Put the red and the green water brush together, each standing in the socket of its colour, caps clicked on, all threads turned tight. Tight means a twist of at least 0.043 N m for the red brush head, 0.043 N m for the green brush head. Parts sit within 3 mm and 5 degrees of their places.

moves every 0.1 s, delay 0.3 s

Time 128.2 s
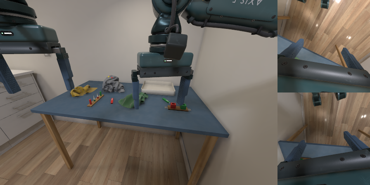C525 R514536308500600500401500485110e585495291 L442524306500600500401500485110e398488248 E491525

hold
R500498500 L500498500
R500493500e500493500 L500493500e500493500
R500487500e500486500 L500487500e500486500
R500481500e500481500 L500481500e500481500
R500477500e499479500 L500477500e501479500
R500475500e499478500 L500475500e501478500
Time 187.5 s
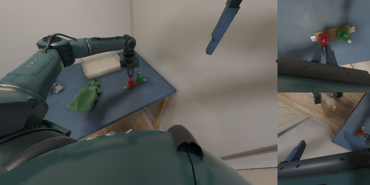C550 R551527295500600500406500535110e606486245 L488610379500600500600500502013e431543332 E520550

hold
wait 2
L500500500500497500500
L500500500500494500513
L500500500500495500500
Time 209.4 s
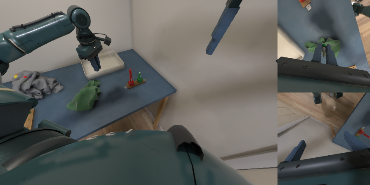C550 R551527295500600500406500535110e606486245 L451579358500600499474499403013e391538309 E520550

L549511529501493500500
L547514528501493500500
L546518528501493499500
L544523527501493500500
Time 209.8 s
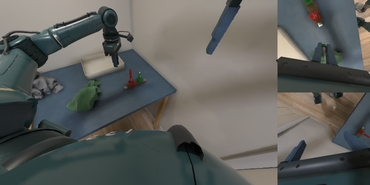C550 R551527295500600500406500535110e605486245 L473582370499600499484499401013e411540325 E520550

L542528526501493500500e553505509
L535533521501494500500
L525535517501495500500
L514530510
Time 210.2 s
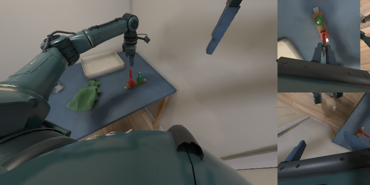C550 R551527295500600500406500535110e606486245 L491589381499600499494499400013e434543332 E520550

L505521504501499499500
L500510502
L499504501
L499501500
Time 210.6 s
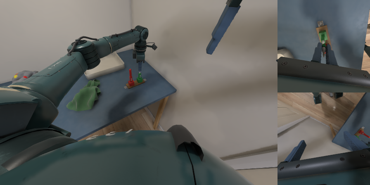C550 R551527295500600500406500535110e605486245 L503604388499600499502499400013e452547333 E520550

hold
hold
L500503500
L500506499
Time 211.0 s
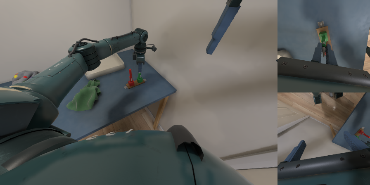C550 R551527295500600500406500535110e605486245 L503605388500600500502500400013e452548333 E520550

L500507499
L500506500
L500506500
L500505500
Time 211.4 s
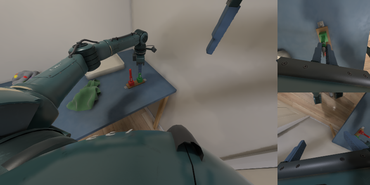C550 R551527295500600500406500535110e605486245 L503607388500600500502500400013e452549333 E520550

L500503500
L500503500
hold
hold
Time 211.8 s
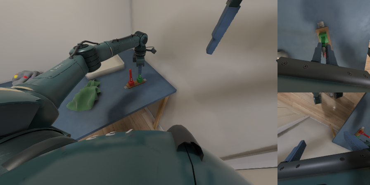C550 R551527295500600500406500535110e605486245 L503609388500600500502500400013e452550333 E520550

L500503500499523500500
L500503500499547500500
L500503500500556500500e500498501
L500503500500556500500
L500502500499556500500
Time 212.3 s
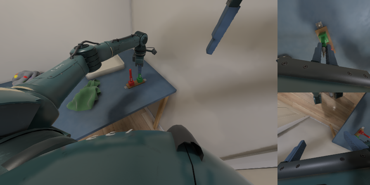C550 R551527295500600500406500535110e606486245 L503609388500600500479500402013e453550333 E520550

L500502500499556500500
L500502500499556500500
L500502500499557500500e500496500
L500502499499557500500
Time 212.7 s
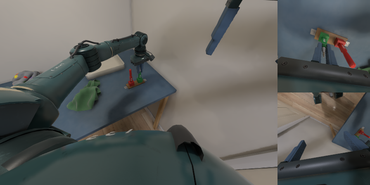C550 R551527295500600500406500535110e606486245 L503609388500600500413500451013e453550333 E520550

L500502500499556500500
L500501500499556500500
L500501499500557500500
L500501500500557500500
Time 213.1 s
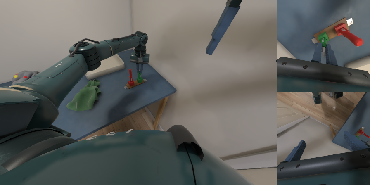C550 R551527295500600500406500535110e606486245 L503609388500600500403500522013e453548333 E520550

L500501500499556500500e501497500
L500501500499556500500
L500501500499555500500
L500501500499556500500
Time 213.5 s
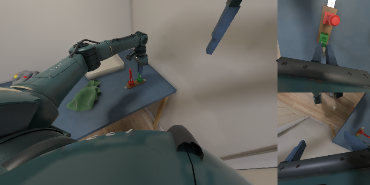C550 R551527295500600500406500535110e606486245 L503609388500600500462500593013e452549333 E520550

L500500499499556500500
L500500499500556500500e500498502
L500500500500556500500
L500500500499556500500
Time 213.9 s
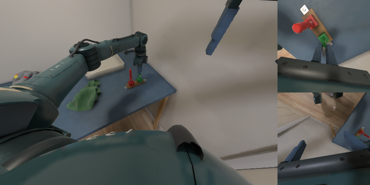C550 R551527295500600500406500535110e606486245 L503609388500600500544500590013e453549333 E520550

L500500500499555500500
L500500500499555500500e500495500
L500500500500552500500
L500499500500533500500
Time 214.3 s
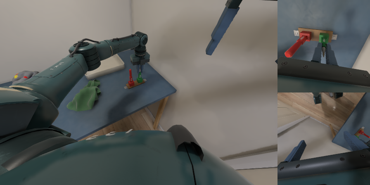C550 R551527295500600500406500535110e606486245 L503609388500600500593500537013e453548333 E520550

hold
hold
L500500500500500500500
hold
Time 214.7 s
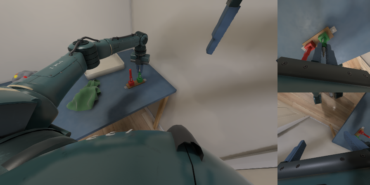C550 R551527295500600500406500535110e606486245 L503609388500600500595500467013e452547333 E520550

L500500500500500500510
L500500500500500500508
hold
hold
L500500500500496500500
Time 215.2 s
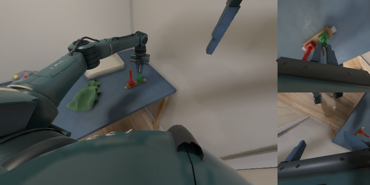C550 R551527295500600500406500535110e605486245 L503609388500600500594500467020e452547333 E520550

L500500500500475500500
L500500500500453500500
L500500500501444500500
L500500500501442500500
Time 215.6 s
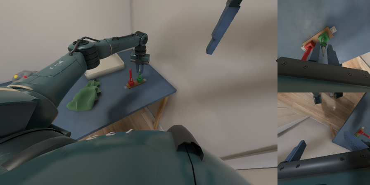C550 R551527295500600500406500535110e605486245 L503609388500600500597500474021e452547333 E520550

L500501500500441500500e501498500
L500501500500441500500
L500500500501442501500
L500500499501442500500
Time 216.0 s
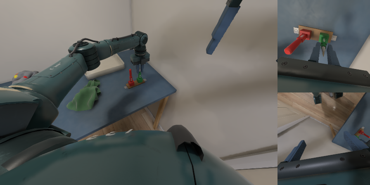C550 R551527295500600500406500535110e605486245 L503609388500600500583500555021e452548333 E520550

L500500500500441500500
L499500500500442500500e502499501
L500500500501442500500
L500499500501442500500
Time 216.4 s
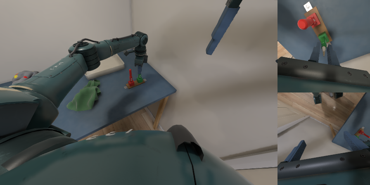C550 R551527295500600500406500535110e606486245 L503609388500600500510500600021e452548333 E520550

L500500500500442500500
L500501500500441500500e501499500
L501500500501441500500
L500499500501442500500
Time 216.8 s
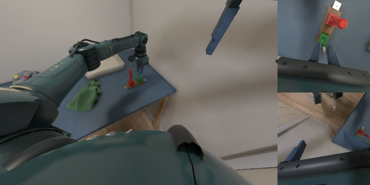C550 R551527295500600500406500535110e606486245 L503609388500600500429500571021e452549333 E520550

L500500499500442500500
L500500500500441500500
L500500500501441500500e500500501
L500501500501441500500
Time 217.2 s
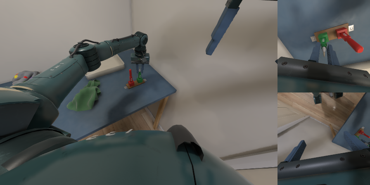C550 R551527295500600500406500535110e606486245 L503609388500600500401500490021e452549333 E520550

L500500500501441500500
L500500500500442500500
L500500500500442500500e500498500
L500500500501445501486
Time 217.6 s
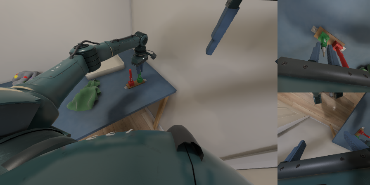C550 R551527295500600500406500535110e606486245 L503609388500600500446500416021e452550333 E520550

L500500500501465501500
L500500499500488500500
L500501500
L500501500500504500500
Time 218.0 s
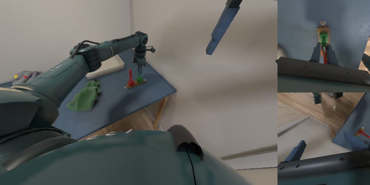C550 R551527295500600500406500535110e606486245 L503609388499600500517500402018e453550333 E520550

L500501500500525500500
L500501500499547500500
L500501500499556500500
L500501500499559500500
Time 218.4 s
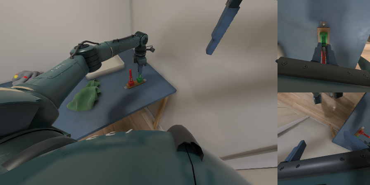C550 R551527295500600500406500535110e606486245 L503609388499600500526500403013e453550333 E520550

L500501500499559500500e500495501
L500501500499559500500
L500501500499559500500
L500501500498559500500
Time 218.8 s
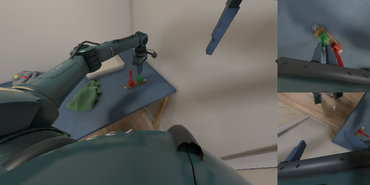C550 R551527295500600500406500535110e606486245 L503609388499600500450500414013e453550333 E520550

L500501500498558500500
L500501500499558500500
L500501500499559500500e500497500
L499501500499559500500
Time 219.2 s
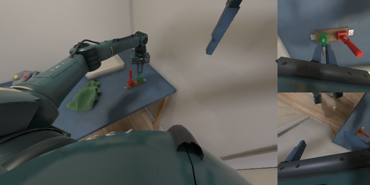C550 R551527295500600500406500535110e606486245 L503609388500600500401500485013e453549333 E520550

L500501500499559500500
L500501500499558500500
L500501500499559500500e500498499
L500501500500559500500
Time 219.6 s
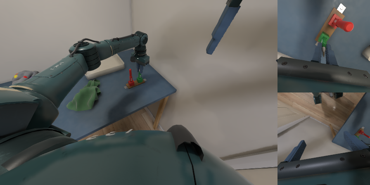C550 R551527295500600500406500535110e605486245 L503609388500600500434500575013e453548333 E520550

L500501500500559500500
L500501500499559500500
L500501500499559500500e502497501
L500501500499559500500
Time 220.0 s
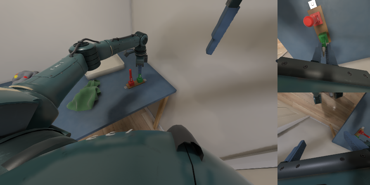C550 R551527295500600500406500535110e605486245 L503609388500600500516500599013e453548333 E520550

L500501500499559500500
L500501500500559500500
L500501499500559500500
L499501500499554500500e500497500
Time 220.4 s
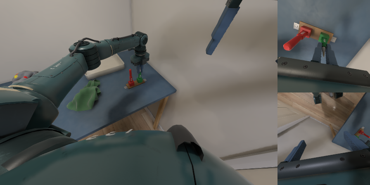C550 R551527295500600500406500535110e606486245 L503609388500600499587500549013e453548333 E520550

L499500500499534500500
L500500500500512500500
hold
hold
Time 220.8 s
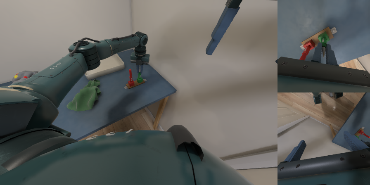C550 R551527295500600500406500535110e606486245 L503609388500600500595500470013e453548333 E520550

L500500500500500500510
L500500500500500500508
hold
hold
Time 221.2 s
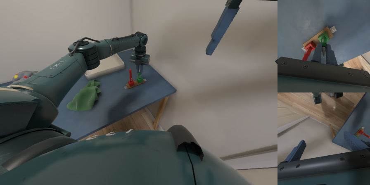C550 R551527295500600500406500535110e606486245 L503609388500600500594500466015e452547333 E520550

L500500500500488500500
L500500500500466500500
L500500500500451500500
L500500500501446500500
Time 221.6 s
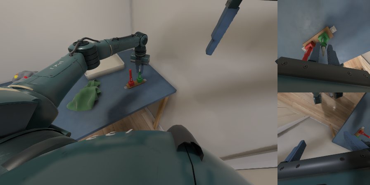C550 R551527295500600500406500535110e606486245 L503609388500600500595500468021e452547333 E520550

L500501500501446501500e502499501
L500501500500446500500
L500499500501446500500
L500499500501446500500
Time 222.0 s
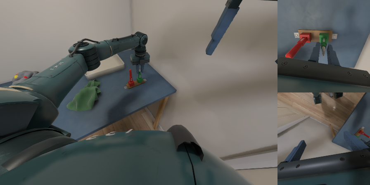C550 R551527295500600500406500535110e606486245 L503609388500600500592500539021e452548333 E520550

L500500500500446500500
L500501500500445500500e503499501
L500501500501446500500
L500499500501446500500
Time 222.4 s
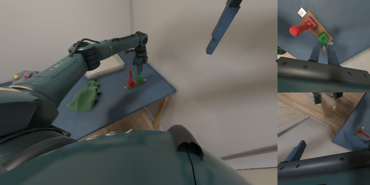C550 R551527295500600500406500535110e606486245 L503609388500600500534500594021e452548333 E520550

L500500500500446500500
L500500500500446500500e501499500
L500500500500446500500
L500500500501445500500
